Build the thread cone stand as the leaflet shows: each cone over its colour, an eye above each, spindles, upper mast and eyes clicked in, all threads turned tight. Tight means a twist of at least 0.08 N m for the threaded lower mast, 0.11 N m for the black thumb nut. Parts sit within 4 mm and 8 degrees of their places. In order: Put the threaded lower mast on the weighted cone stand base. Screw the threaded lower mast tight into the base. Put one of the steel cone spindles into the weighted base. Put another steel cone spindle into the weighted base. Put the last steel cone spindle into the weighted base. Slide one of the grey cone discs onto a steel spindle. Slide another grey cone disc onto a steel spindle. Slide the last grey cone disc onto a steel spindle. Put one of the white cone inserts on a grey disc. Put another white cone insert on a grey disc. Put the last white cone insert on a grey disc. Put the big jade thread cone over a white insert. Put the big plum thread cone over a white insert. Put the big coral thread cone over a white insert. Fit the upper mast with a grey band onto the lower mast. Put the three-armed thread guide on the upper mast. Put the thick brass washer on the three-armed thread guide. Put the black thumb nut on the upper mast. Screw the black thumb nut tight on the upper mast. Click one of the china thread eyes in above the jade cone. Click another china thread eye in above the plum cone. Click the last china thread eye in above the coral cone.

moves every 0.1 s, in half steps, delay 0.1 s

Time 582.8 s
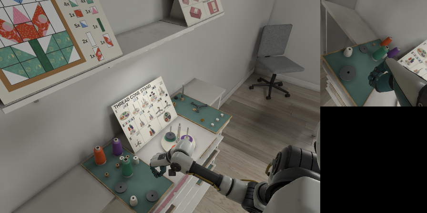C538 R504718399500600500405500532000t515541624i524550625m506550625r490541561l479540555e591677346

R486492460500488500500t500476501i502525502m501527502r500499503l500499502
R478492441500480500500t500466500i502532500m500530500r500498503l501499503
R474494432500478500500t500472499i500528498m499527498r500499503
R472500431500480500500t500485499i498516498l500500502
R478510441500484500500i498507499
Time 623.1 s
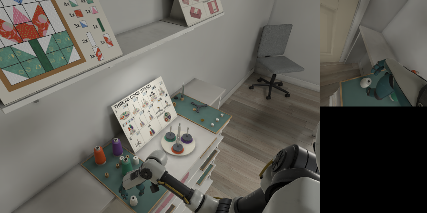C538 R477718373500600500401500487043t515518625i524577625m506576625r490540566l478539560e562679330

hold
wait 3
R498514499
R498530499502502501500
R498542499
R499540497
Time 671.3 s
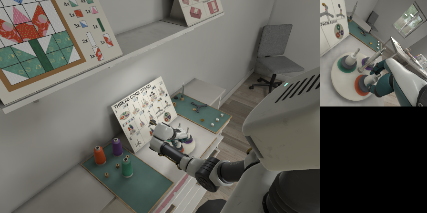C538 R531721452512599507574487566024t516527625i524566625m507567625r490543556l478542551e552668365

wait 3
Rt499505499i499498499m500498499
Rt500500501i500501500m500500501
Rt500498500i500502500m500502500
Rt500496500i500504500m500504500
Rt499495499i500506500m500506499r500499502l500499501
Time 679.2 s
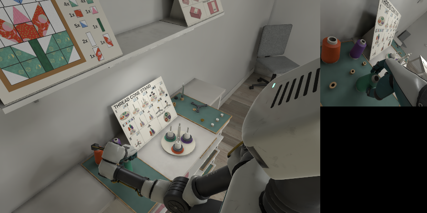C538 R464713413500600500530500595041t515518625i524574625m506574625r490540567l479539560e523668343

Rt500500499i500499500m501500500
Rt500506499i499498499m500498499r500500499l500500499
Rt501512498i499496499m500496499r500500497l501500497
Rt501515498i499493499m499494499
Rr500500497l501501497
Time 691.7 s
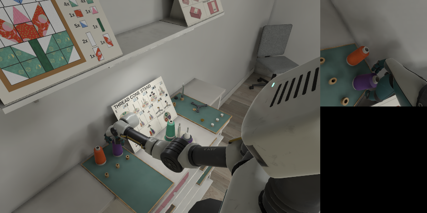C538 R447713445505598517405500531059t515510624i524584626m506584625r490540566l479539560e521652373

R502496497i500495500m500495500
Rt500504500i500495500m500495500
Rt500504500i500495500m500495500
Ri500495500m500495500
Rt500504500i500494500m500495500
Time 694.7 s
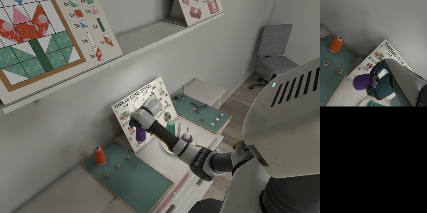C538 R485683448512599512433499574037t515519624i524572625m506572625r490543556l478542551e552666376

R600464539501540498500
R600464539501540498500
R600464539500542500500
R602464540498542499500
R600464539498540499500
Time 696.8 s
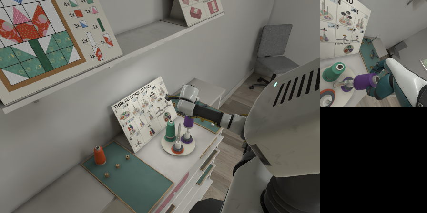C538 R545683472517599498513500599037t515519624i524572625m506572625r490543556l478542551e596643395

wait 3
R499502497
R499510497
R499512497
R501512498
R499510497
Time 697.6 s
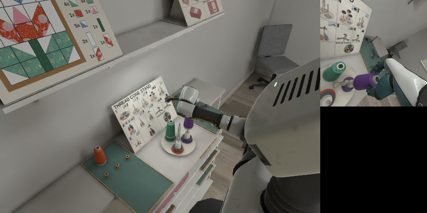C538 R545686472517599498513500599037t515519624i524572625m506572625r490543556l478542551e596644394

R499512497
R498520499
R499532497
R499548497
R499554497
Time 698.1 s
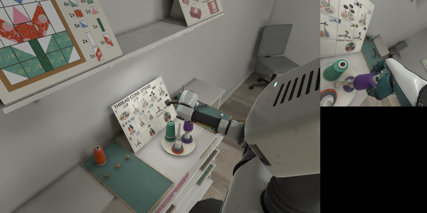C538 R545693472517599498513500599037t515519624i524572625m506572625r490543556l478542551e593650392

R499554497
R499548497
R499538497
R499526497
R498510499
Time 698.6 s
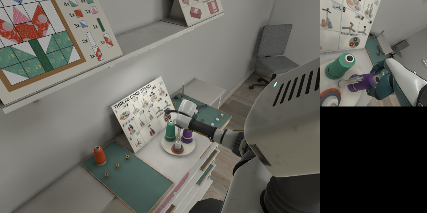C538 R545705472517599498513500599037t515520624i524572625m506572625r490543556l478542551e589656387

hold
hold
hold
Rt501508499i500496500m500497500
R501496498t500501500i500499500m500499500
Rt500498500i500502500m500502500
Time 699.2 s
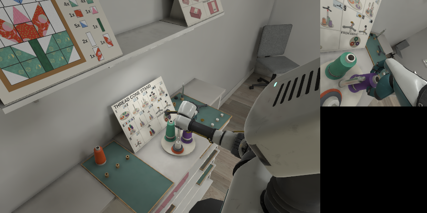C538 R545706472517599498513500599038t515519624i524573626m506572625r490543556l478542551e588657387

Rt500496500i500504500m500504500
Rt500495500i500507500m500507500r500499502l500499501
Rr500497503l501497503
Rt500498500r500498506l500499504
R499496497r500499504l501499503
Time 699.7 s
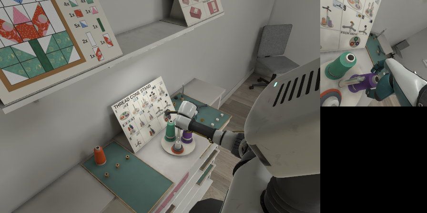C538 R545706472517599498513500599051t515513624i524579626m506579625r490541558l478540553e588657387

Rl501499505
Rr500500502
R499484497r500500502l500500504
R499464497r500500502l500500502
R494442494t500496500i500504500m500505500r500500502
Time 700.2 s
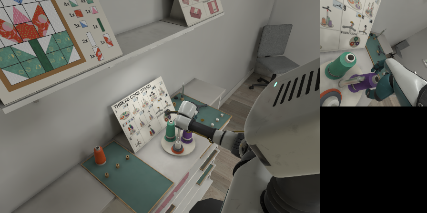C538 R545704472517599498513500599051t515513624i524580626m506580625r490540563l479539559e589655388

R487426490r500500502
R464432477499494502500r500500502
R436460463500488504500m500501500
R413488451499484506500
R406506447499484506500
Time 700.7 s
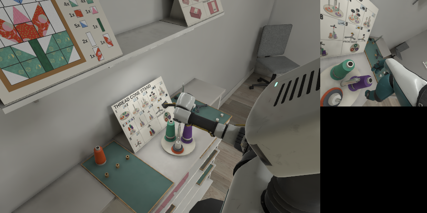C538 R537692467515599499508500600059t514510624i524584626m506584625r490540566l479539560e587656388

R406512447499484506500
R406518447499484506500
R410516449501484507500
R418516451501486507500
R426512456499488506500
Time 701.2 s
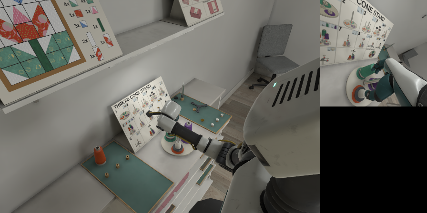C538 R514696454510600500494501600059t514509624i524584625m506584625r490540566l479539560e569667378

R438510463500490504500
R456506473500492504500
R478502485
hold
R501496498500500500500
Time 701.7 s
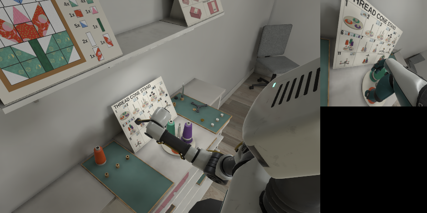C538 R502698448507600500488501599059t515509624i524584625m506584625r490540566l479539560e561670373

hold
B500500501
B499496509
B497490525
B495484542
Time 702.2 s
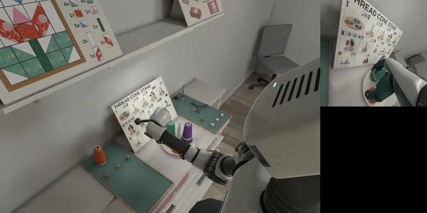C538 R500698447507600500486501599059t514509624i524584625m506584625r490540566l479539560e560670374

B494479556
B493474565
B493473569
B493474568
B494477561
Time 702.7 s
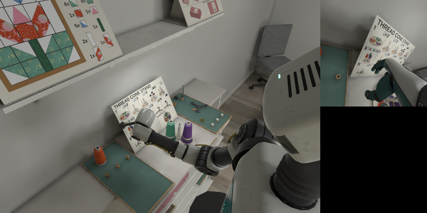C538 R476698444507600501465501594059t515509624i524584625m506584625r490540566l479539560e549670384

B495481550
B496487533
B498494515
hold
hold
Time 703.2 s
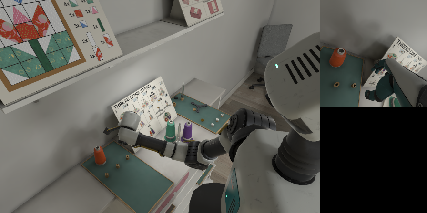C538 R462698438507600502454501589059t515509624i524584625m506584625r490540566l479539560e543670388

hold
hold
hold
R478494494499496502500
R452492487499494502500
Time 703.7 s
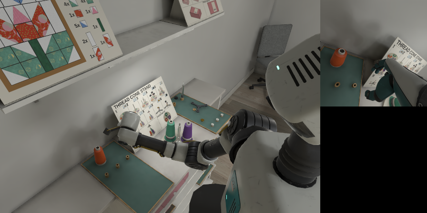C538 R462698438506600502454501589059t515509624i524584625m506584625r490540566l479539560e543670388

R421488481500490504500
R404488478499488506500
R394488476499486506500
R392488475497484505500
R403496477499486506500
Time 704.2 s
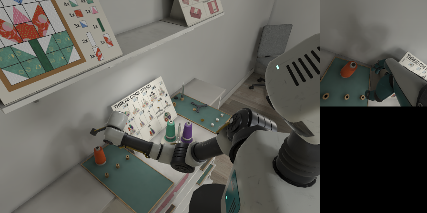C538 R440696434503600501446501584059t515509624i524584625m506584625r490540566l479539560e522664380

R420504482499488506500
R451520488
R478528494
R498524496
hold
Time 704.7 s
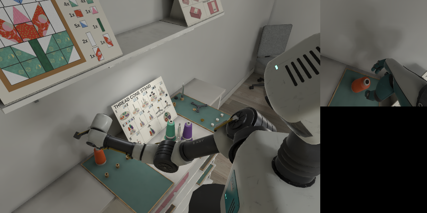C538 R426701431500600500440501580059t515509624i524584625m506584625r490540566l479539560e513659377

hold
hold
hold
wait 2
R503514499
R503532499
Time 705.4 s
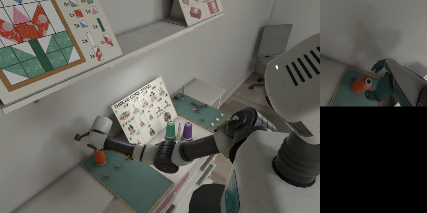C538 R426701431500600500440500580059t515509624i524584625m506584625r490540566l479539560e514659376

R504544498
R502542497
R502536497
R502524497
R501510498
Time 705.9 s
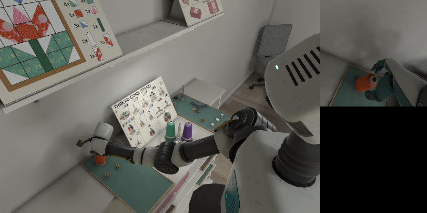C538 R426712431500600500440500580059t515509624i524584625m506584625r490540566l479539560e513659375

hold
hold
Rt500505500i500495500m500495500
hold
Rt500505500i500495500m500495500
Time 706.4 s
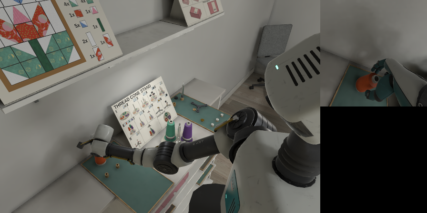C538 R426713431500600500440500580052t515513624i524580626m506581625r490540566l479539560e513659375

Rt500504500i500495500m500495500
Rt500504500i500495500m500495500
Rt500504500i500495500m500495500
Rt500504500i500494500m500495500
Rt500504500i500494500m500495500
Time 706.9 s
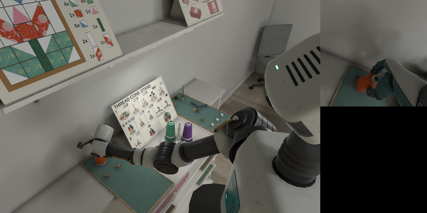C538 R426713431500600500440500580040t515518624i524573626m506574625r490540566l479539560e513659375

Rt500501500i499499500m500499500
Rt501506499i499498499m500498499r500500499l500500499
Rt501512498i499495499m500496499r500500497l501500497
Rt501515497i499493498m500494498
Rr500500497l501501497
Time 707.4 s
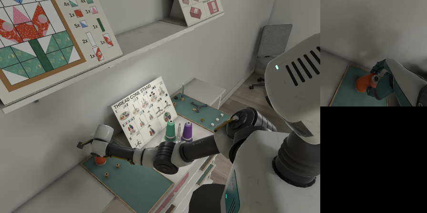C538 R426713431500600500440500580037t515520624i524572625m506572625r490540563l479539557e513659375

Rt501515497i499491498m500492498r500500497l501501497
hold
Rr500500497l500500498
Rl500500498
Ri499492499r500501497l500500498
R502484497
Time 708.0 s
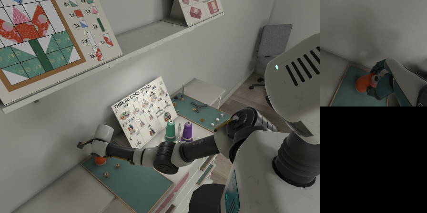C538 R426713431500600500440500580037t515520624i524571625m506572625r490540559l479540553e513659375

R499464493
R495446476502494501500r499501498l500501499
R485438450502484501500
R476438422500476500500
R470440407500472500500r500502499l500501499
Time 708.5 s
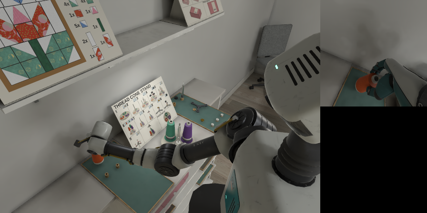C538 R423702423499600500433499574037t515520624i524571626m506572625r490542556l478541551e514661372

R467444401501470498500
R467446401501470498500
R467446401500472500500
R467446401499472502500
R468448403500472500500
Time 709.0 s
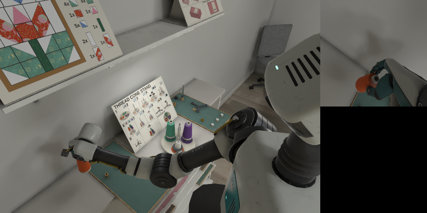C538 R415690398500600501417499556037t515520624i524571626m506572625r490543556l478542551e509660360

R469450409500474500500
R473456418500476500500
R478462430498480499500
R485472450498486499500
R494484474
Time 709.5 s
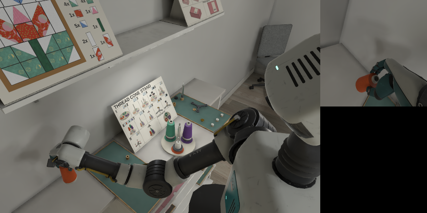C538 R408681380500600500408500539037t515520624i524571626m506572625r490543556l478542551e504655351

hold
hold
hold
hold
hold
B499499501
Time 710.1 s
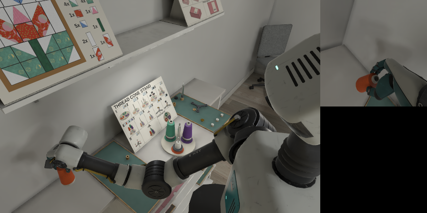C538 R408680379500600500408500539037t515520624i524571626m506572625r490543556l478542551e504655350

B497497502
B494495503
B491493504
B489490505
B487488506
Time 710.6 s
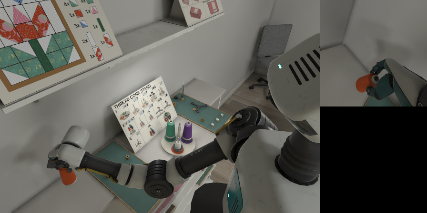C538 R411680380500600500407500538037t515520624i524571626m506572625r490543556l478542551e507655352

B485486507
B483484508
B480482510
B478480511
B475478511
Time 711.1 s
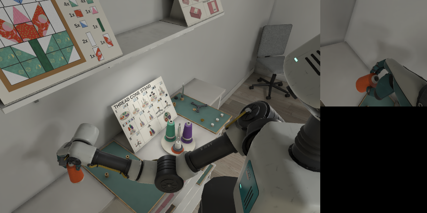C538 R419680382500600500406500535037t515520624i524571626m506572625r490543556l478542551e516655357

Rt500515497 B474476512
B472475513
B470473515
B468471515
B467469516
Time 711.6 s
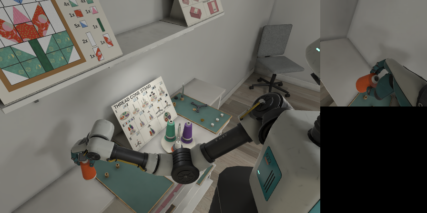C538 R432680387500600500405500530037t514520624i524571626m506572625r490543556l478542551e530655366

B465468517
B464468517
B463466518
B462465518
B460464519
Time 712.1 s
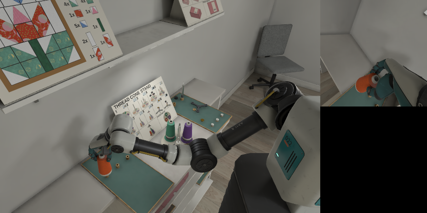C538 R448680393500600500403500524037t514520624i524571626m506572625r490543556l478542551e547655379

B459463520
B459462520
B458461520
B458461520
B457460521
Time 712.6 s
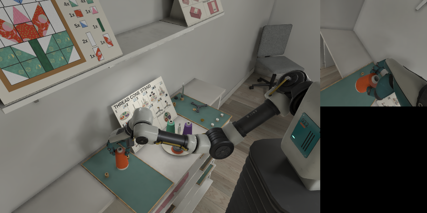C538 R466680401500600500401500517036t514520624i524571626m506572625r490543556l478542551e566655395

B457460521
B457460521
B457460521
B457461520
Rt502514497 B457461520
